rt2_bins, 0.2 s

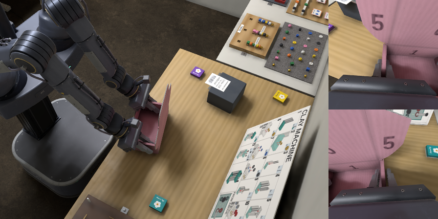R 627 -22 815, 66 25 -71, 35 -94 0, 20. L 551 142 804, 65 25 -72, 36 -93 0, 9. Base. Camera 979 -473 1896, -31 47 -83, 84 54 0

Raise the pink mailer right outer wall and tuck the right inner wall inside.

0 129 128 128 117 119 130 199 128 128 128 128 128 128 255 128 128 128
